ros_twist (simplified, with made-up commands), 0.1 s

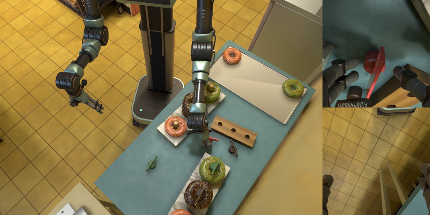R 500 -229 184, 0 0 -100, 0 100 0, 126, tips 0 -75 146, 12 74 147, -12 74 147. L 501 381 44, -6 34 -94, -99 -17 0, 52, tips 0 35 146, 12 -34 147, -12 -34 147. Base. Camera 912 251 1190, -42 -11 -90, -19 98 -3

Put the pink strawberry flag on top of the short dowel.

right_twist: {linear: {x: 0.000, y: 0.000, z: 0.000}, angular: {x: 0.00, y: 0.00, z: 0.00}}
right_gripper: {position: 0.126}
right_thumb: {thumb_x: 0.000, thumb_y: 0.000, thumb_z: 0.000}
right_index: {index_x: 0.000, index_y: 0.000, index_z: 0.000}
right_middle: {middle_x: 0.000, middle_y: 0.000, middle_z: 0.000}
left_twist: {linear: {x: -0.004, y: 0.017, z: -0.054}, angular: {x: 0.00, y: 0.00, z: 0.00}}
left_gripper: {position: 0.047}
left_thumb: {thumb_x: 0.000, thumb_y: 0.000, thumb_z: 0.000}
left_index: {index_x: 0.000, index_y: 0.000, index_z: 0.000}
left_middle: {middle_x: 0.000, middle_y: 0.000, middle_z: 0.000}
cmd_vel: {linear: {x: 0.000, y: 0.000}, angular: {z: 0.00}}
